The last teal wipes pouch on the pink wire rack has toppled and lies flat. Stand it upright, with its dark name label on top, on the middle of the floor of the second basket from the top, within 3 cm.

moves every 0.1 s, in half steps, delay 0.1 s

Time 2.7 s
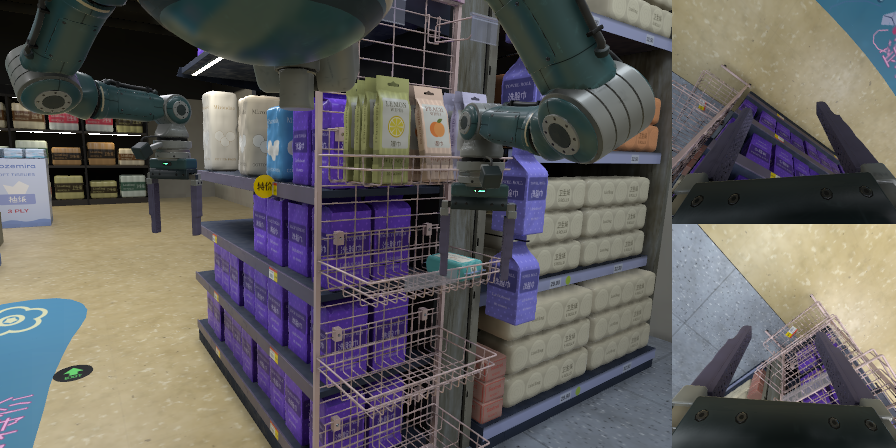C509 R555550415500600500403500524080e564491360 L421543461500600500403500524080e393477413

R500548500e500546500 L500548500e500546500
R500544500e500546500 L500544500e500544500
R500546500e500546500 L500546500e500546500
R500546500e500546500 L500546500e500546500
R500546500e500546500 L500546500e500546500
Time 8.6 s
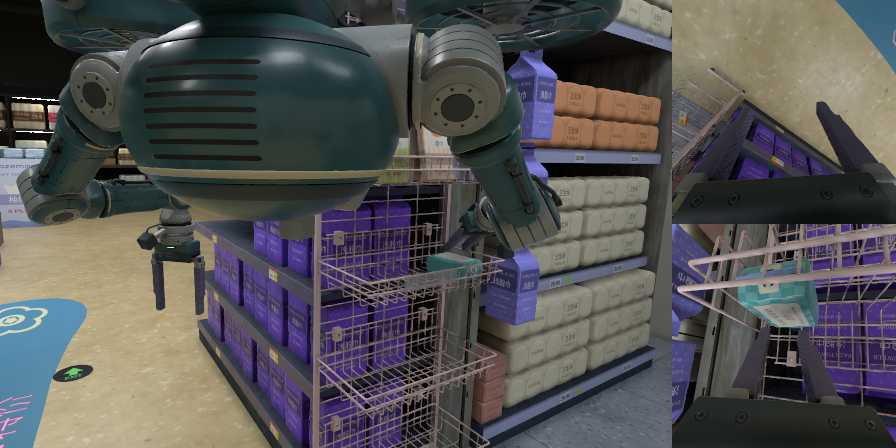C509 R571554494482559579403500478034e564521394 L421583461500600500403500524080e393518413

hold
hold
hold
R500508503500498500500
R499516506500496500500
R497524507
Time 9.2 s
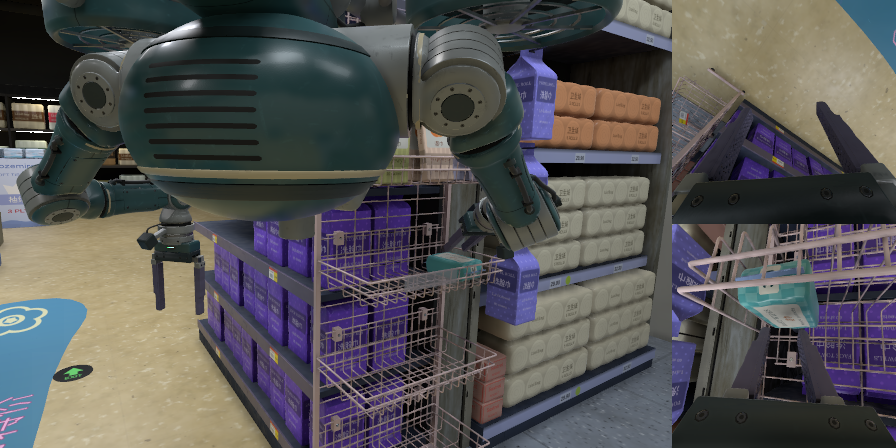C509 R571555494482559579403500477034e564521395 L421583461500600500403500524080e393518413

R499526506500496500500
R499522506
R500514503
R496510498500502500500
R490506493500506500500
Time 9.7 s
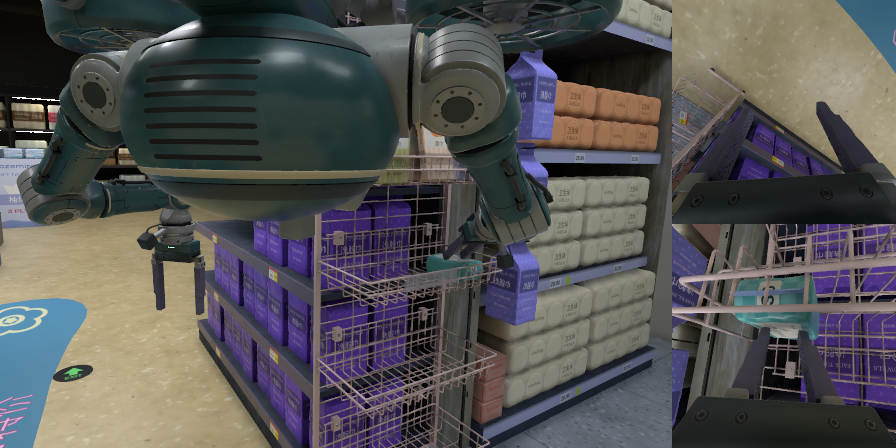C509 R571560496480559578403500475034e562520397 L421583461500600500403500524080e393518413

R483506487500510500500
R477506482500514500500
R473506480498516501500
R469506478498518501500
R466506477498518501500
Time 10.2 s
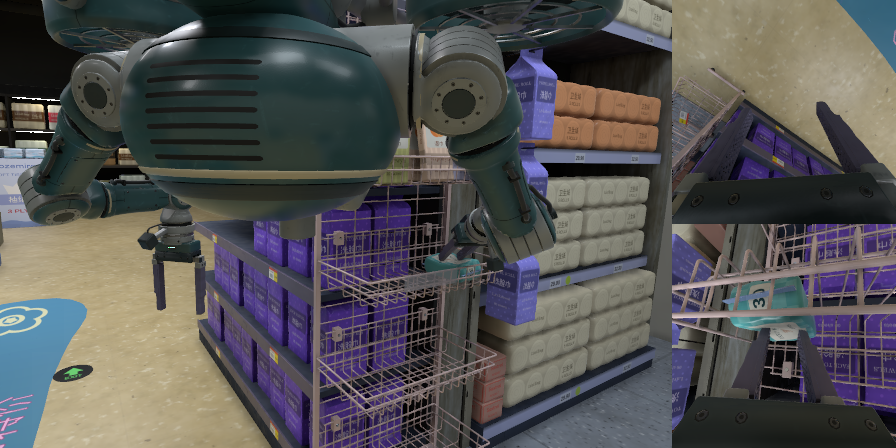C509 R568560493487558580401501484034e561526391 L421583461500600500403500524080e393518413

R466506477498518501500
R469506478498516501500
R472506478498516501500
R477506482498514501500
R482504486498510501500
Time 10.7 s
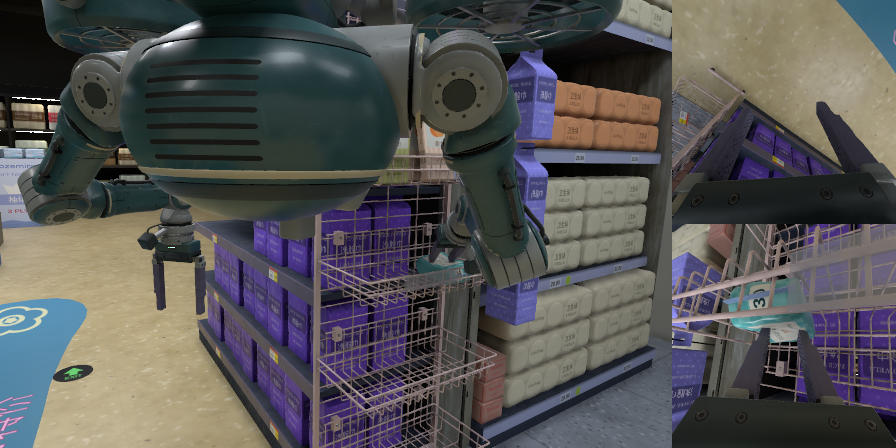C509 R561560489499558582400501498034e555533385 L421583461500600500403500524080e393518413

R490494490
R496484491497502502540
R499476486496494501540
R502470482493486500540
R508478477492476499540 L500500500
